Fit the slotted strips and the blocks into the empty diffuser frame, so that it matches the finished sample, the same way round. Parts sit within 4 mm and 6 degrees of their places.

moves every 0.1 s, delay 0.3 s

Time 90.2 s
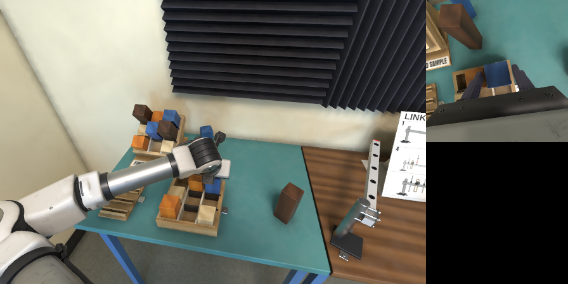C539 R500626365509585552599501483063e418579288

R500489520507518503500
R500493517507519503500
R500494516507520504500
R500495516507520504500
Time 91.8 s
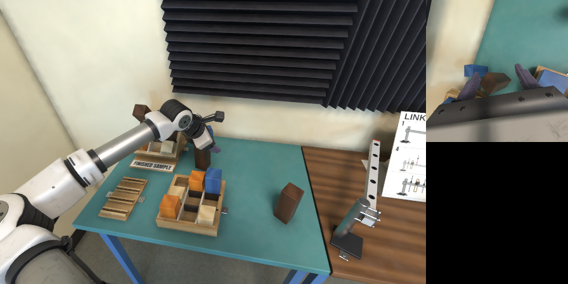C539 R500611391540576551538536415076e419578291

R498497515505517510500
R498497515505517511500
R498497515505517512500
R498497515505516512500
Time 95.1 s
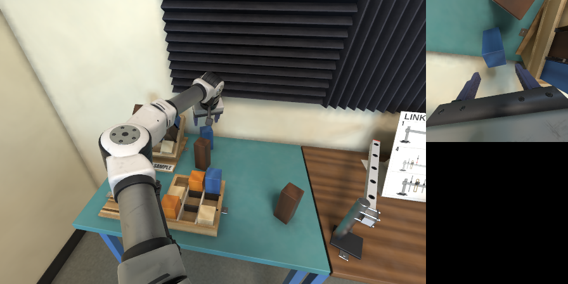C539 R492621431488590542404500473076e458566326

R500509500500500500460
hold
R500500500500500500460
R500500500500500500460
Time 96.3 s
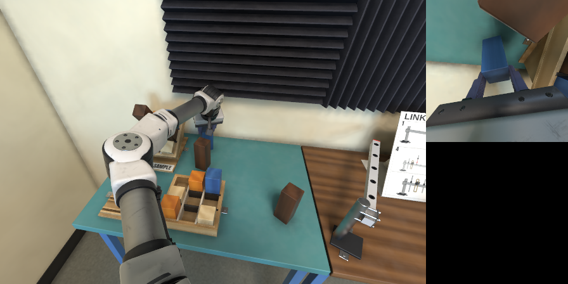C539 R492630431488590542404500473048e458571326

R500477499
R500460498500496500500
R499451496500492500500
R498444493500488500500
R497443488500486501500
R497445481500484501500
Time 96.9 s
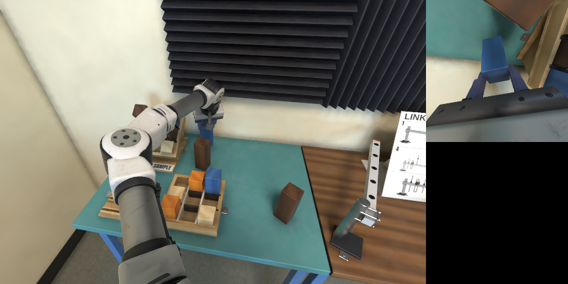C539 R492620430487590542405500469048e459565325

R497447475500484500500
R495453467500484500500
R494459460500484500500e486480484
R494469452499484500500e479488482
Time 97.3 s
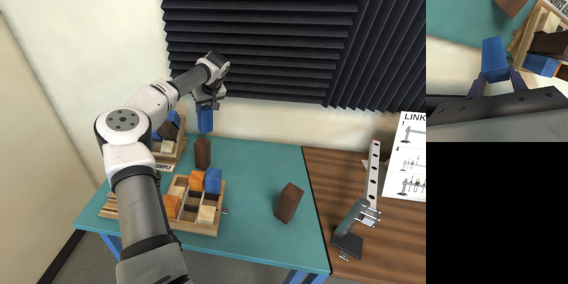C539 R491600426479590539412500453048e460555324

R493478447499483500500e476489480
R492486443499483500500
R492493440499483500500
R492498439499484500500
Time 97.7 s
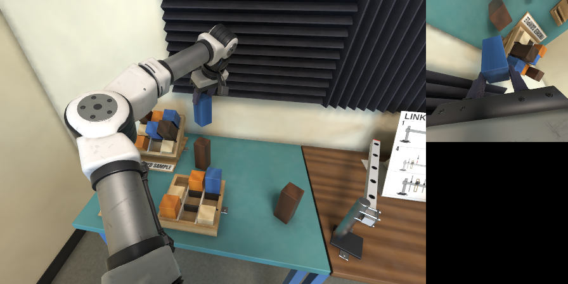C539 R489582408471590533426500433048e453544315

R493501440499484500500
R493508441499484500500
R493516442499483500500
R494527447499483499500
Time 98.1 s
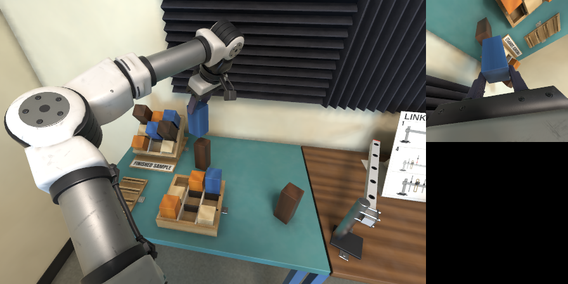C539 R486579385464589526442500418048e443539305

R495537454499483499500
R496547464499484499500
R497553473499485500500e490520503
R498555483499488500500
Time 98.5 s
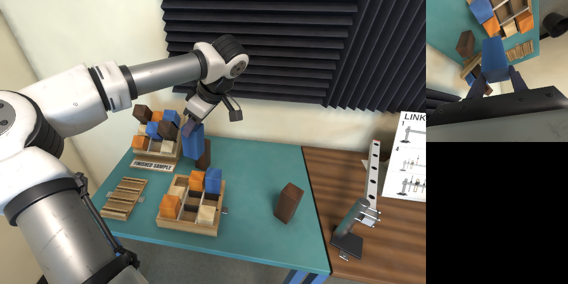C539 R484584365459589519460501409048e437538298

R499553490499492499500
R500542495500496499500
R501530498
R501515499
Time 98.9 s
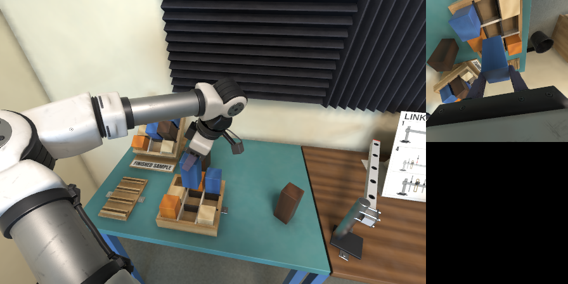C539 R482607354456589509480500402048e433547299

R500506500
hold
hold
hold
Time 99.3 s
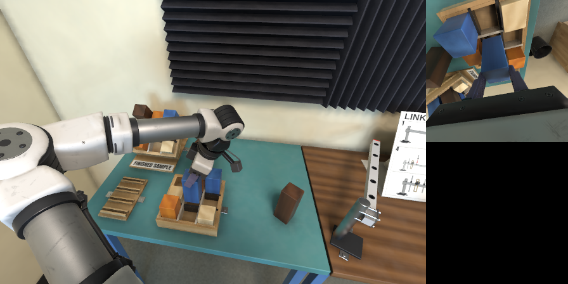C539 R483618353456590508482500402048e432550301

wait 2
R500502500
R500505500
R500509500
R500512500
R500515500
R500517500
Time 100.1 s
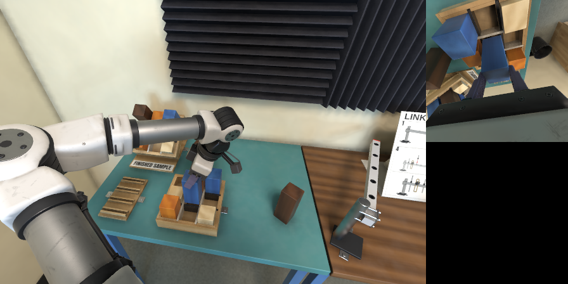C539 R482619353457590508482500402048e432551301

R500516500
R500513500
R500507500
hold
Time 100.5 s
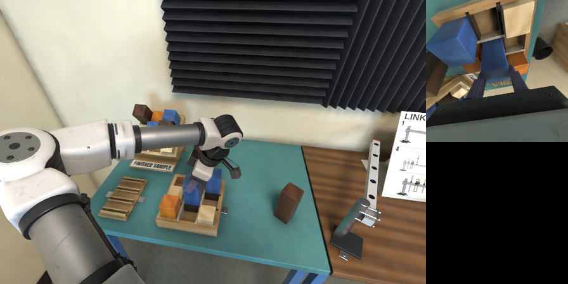C539 R482624353456590508482500402048e432553302

R500502500500500500500
hold
hold
R499502500500500500515
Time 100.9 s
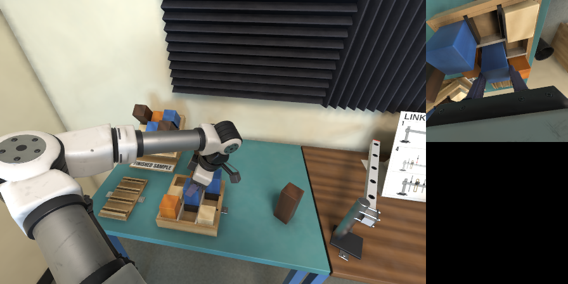C539 R482628353456590508482500402048e432555303

hold
hold
hold
hold
hold
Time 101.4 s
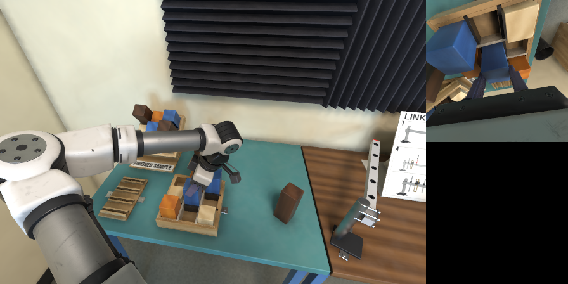C539 R482628353456589508482501402057e432555303

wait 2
R500490500
R501481502500500499513
R502473513499501497500
R503473526497503494500
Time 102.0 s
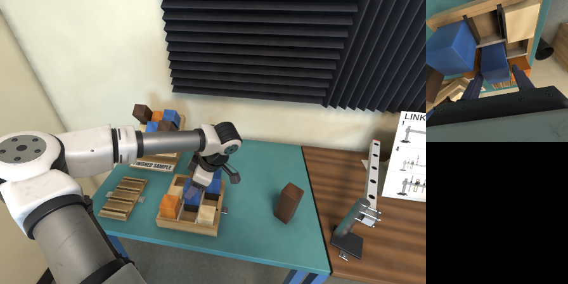C539 R482627353456589508482500402063e432555303

R505477539496506491500
R507482547495508488500
R508486551495509485500
R508488552495509485500
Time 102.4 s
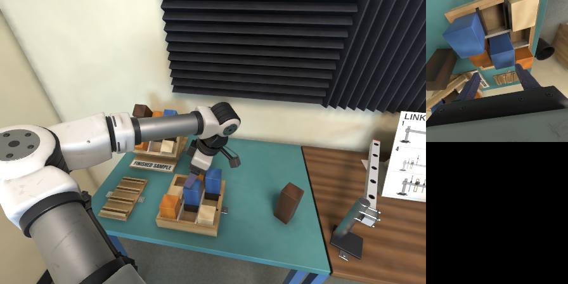C539 R483618359461592507480499402076e433552302

R508489552496509485500
R508490552497509485500
R507493550498508486500
R506496546498506489500
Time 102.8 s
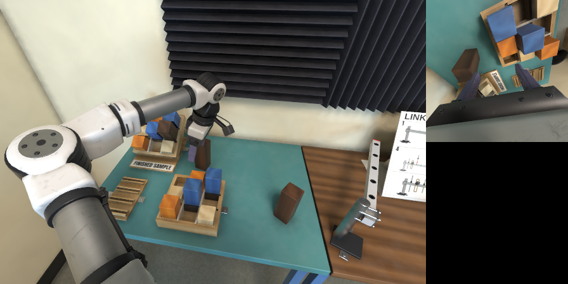C539 R486612379481598503468497405076e437556308

R505505531499504493500
R502513516
R500512505
hold
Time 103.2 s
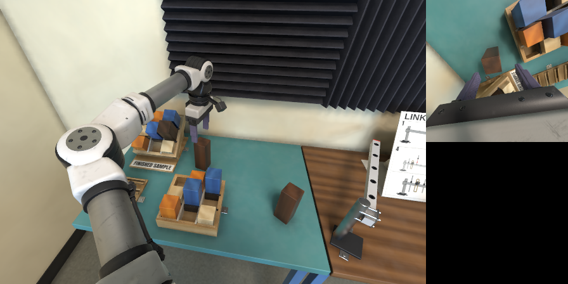C539 R489610398499600499458499409076e447562318

hold
hold
hold
R500507499
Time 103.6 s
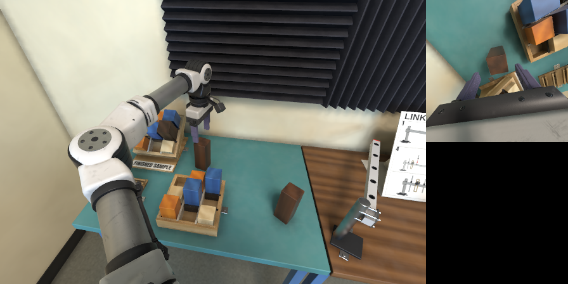C539 R489613400500600500457500410076e449564320

R500514499500501500500
R500521499
R501524499500501500500
R501522499
R500517500500501500460
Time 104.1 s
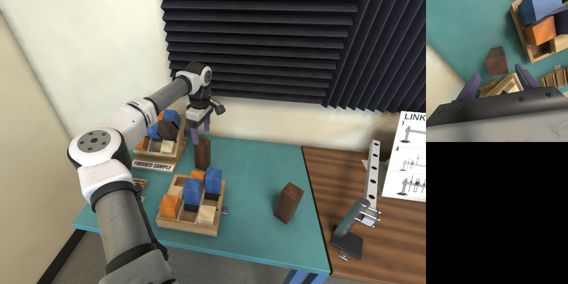C539 R489616400500600500457500410076e448566320

R500511500500500500460
R500507500500500500460
hold
hold
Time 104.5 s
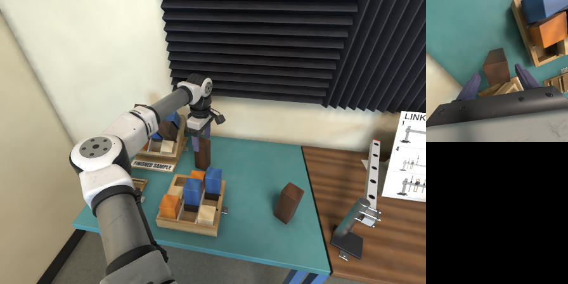C539 R489624400500600500456500410076e447570320

R500500500500500500460
R500500500500500500460
R500500500500500500490
R500500500500500500490
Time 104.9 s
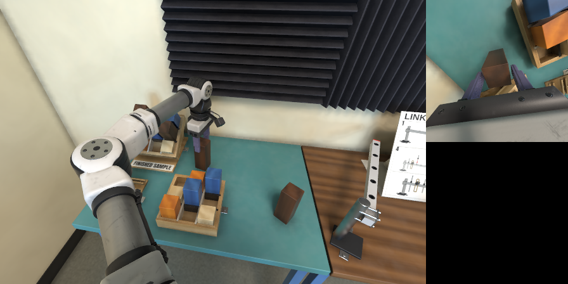C539 R489626400500600500456500410053e447570320

R500500500500500500490
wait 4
R500489499
R499477498500499500500
R496461493500496500500
R492453486500494500500
R487450477500492500500
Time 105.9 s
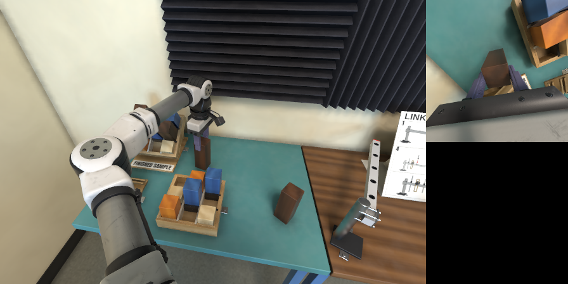C539 R489623400500600500456500410049e447570320

R482454469500492500500
R478462462499491500500e473483472
R476470458499491500500
R475486455499491500500
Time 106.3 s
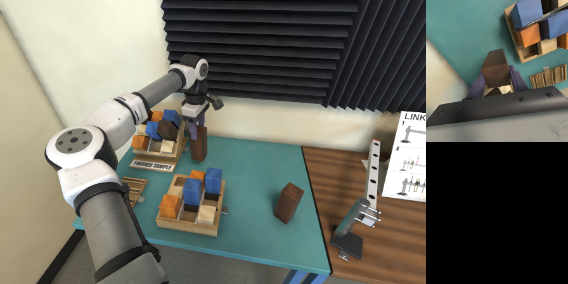C539 R486605393500600500464500407049e444561316

R475503456499492500500
R481526467499493500500
R489541480499494500500
R496542491499496500500
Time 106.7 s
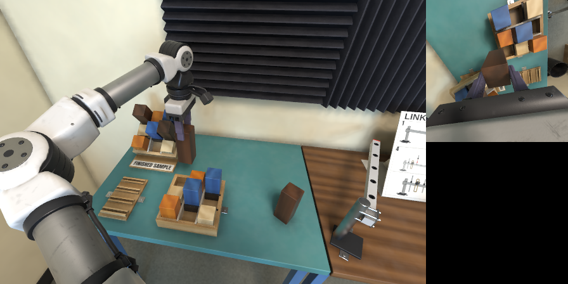C539 R476596377499600500476500403049e432555303

R499531497
R500516499
hold
hold
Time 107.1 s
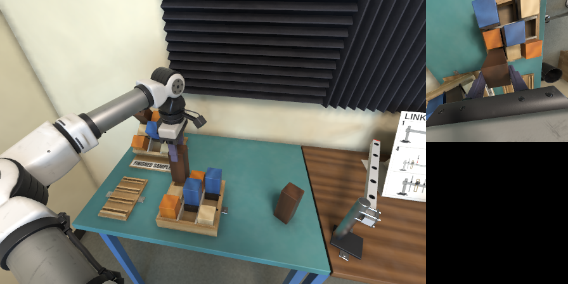C539 R472610369499600500483499402049e424561294

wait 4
R500503500
R500507499
R500511499
R500512499501500500500
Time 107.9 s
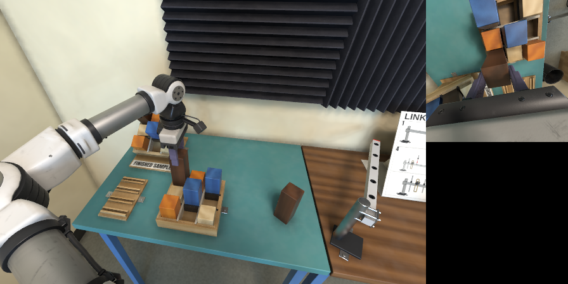C539 R472613369499600500483499402049e423563294

R500514500
R500517499
R500517500
R500513500
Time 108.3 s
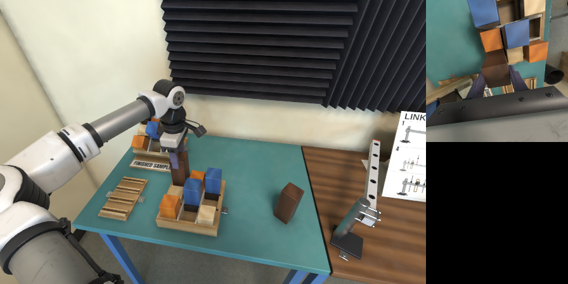C539 R472617369499600500483500402049e422565293

R501506500
hold
R500500500
hold
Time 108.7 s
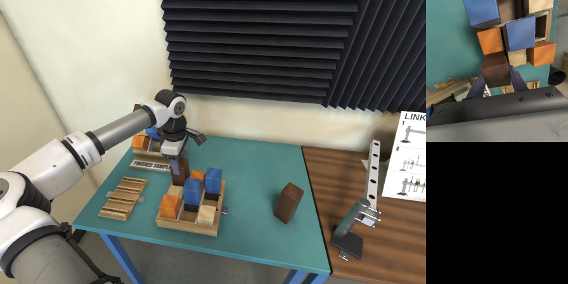C539 R472623369499600500483500402049e422568294

hold
R500500500
R500500500500500500515
hold
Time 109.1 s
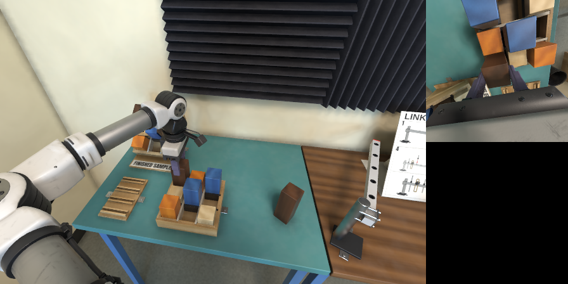C539 R472623369499600500483500402049e422568294

hold
hold
hold
hold
R500490500
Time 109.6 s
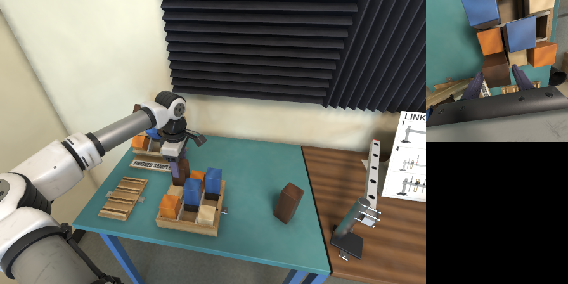C539 R472623369500600500483500402064e422568294

R503480499500500500513
R516474495500502500500
R532477490500504500500
R546484486500508500500
R552489485500511500500
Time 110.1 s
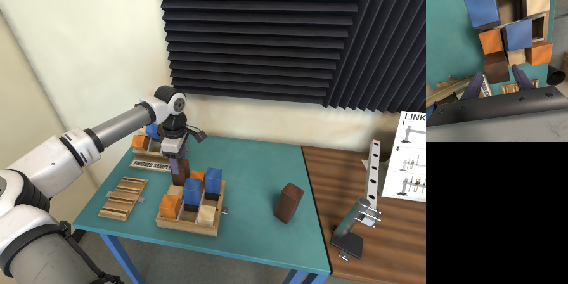C539 R474617368500600501482500402064e423565294

R554493483499513500500
R555495483499513500500
R555496483499513500500
R555496484500513499500
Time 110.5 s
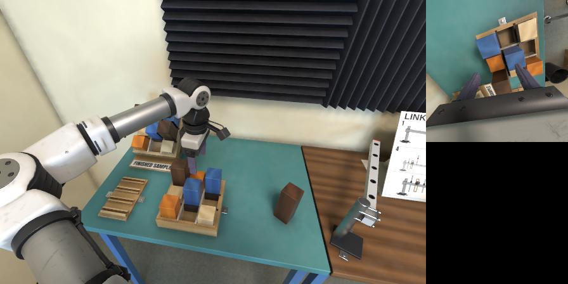C539 R494612362499600501469500405077e428561300

R554496484500513499500
R554497483500513499500
R555497483500513500500
R555497483500513500500
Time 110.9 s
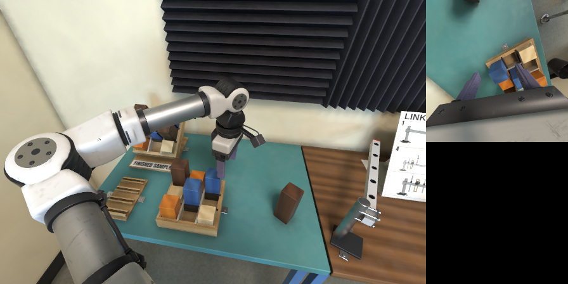C539 R513610357500600500454500411077e435560308

R555497484500513500500
R555498484500513499500
R553500484500511499500
R549503485500508500500
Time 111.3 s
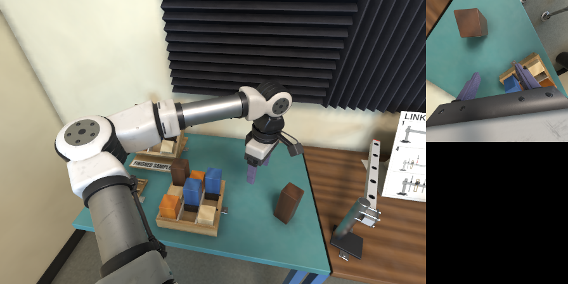C539 R538609349499600500437500422077e452557320

R533510490500504500500
R517515495
R505512499
hold
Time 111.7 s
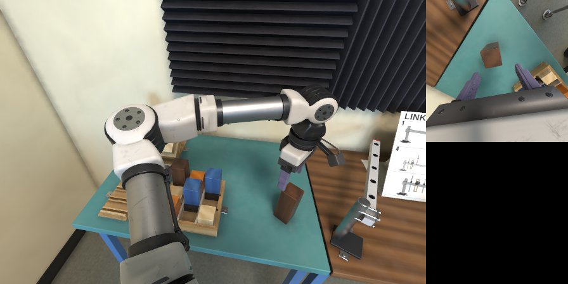C539 R555609344499600500428500430077e465557326

hold
hold
hold
R500512500
R501523500
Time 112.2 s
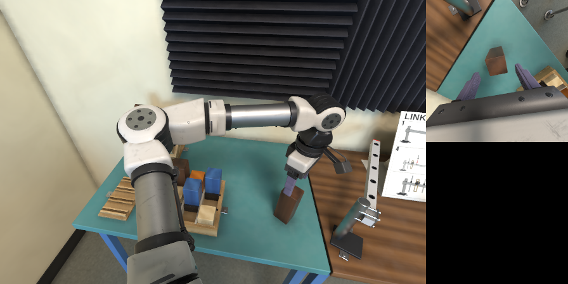C539 R558613343500600500428500430077e469558328

R501529500
R501526500499500500460
R500518500500500500460
R500509500500500500460
R500503500500500500460
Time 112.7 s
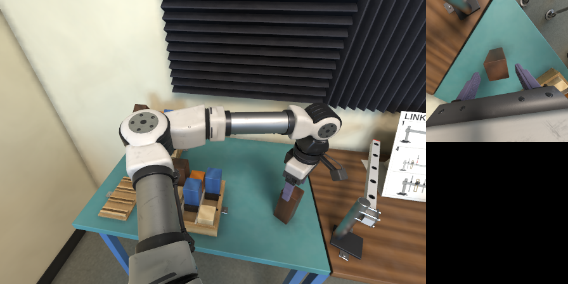C539 R558620343500600500428500430077e469562329

R500501500500500500460
R500500500500500500490
R500500500500500500490
R500500500500500500490
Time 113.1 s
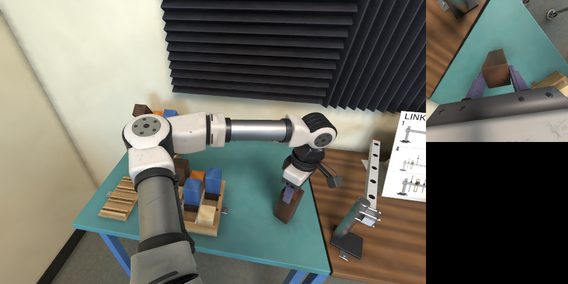C539 R558625343500600500428500430049e469564329

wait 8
R496491501
R490482502500499500500
R479471503500496500500
R469466503500493500500
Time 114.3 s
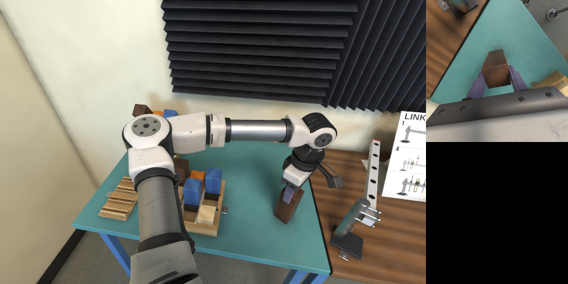C539 R558625343500600500428500430049e469564329

R461463504500490500500
R458464504500488500500
R458464505500487500500
R457465505499488501500
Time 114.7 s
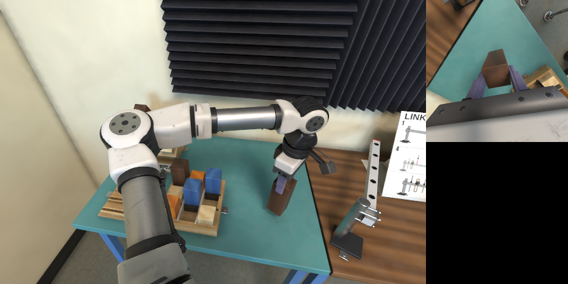C539 R547612345500600500434500425049e459557324

R457465506499488501500
R456465506500488501500
R455467506500487500500
R453472505500487500500
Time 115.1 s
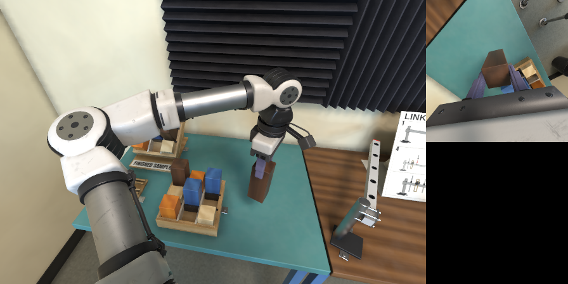C539 R532599346500600500446500416049e449553316

R451485505500488501500
R452500506500488501500
R461522505500488500500
R472540504500488500500
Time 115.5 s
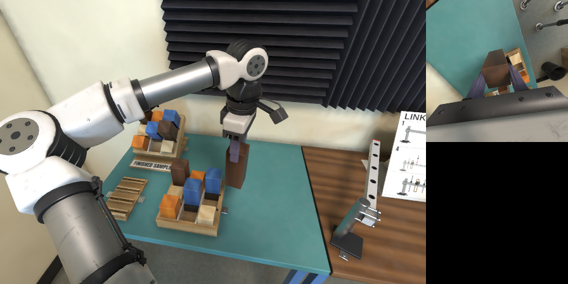C539 R513587348500600500462500407049e438548306

R484550501500490501500
R492549501500493501500
R498539500500496500500
R500528500
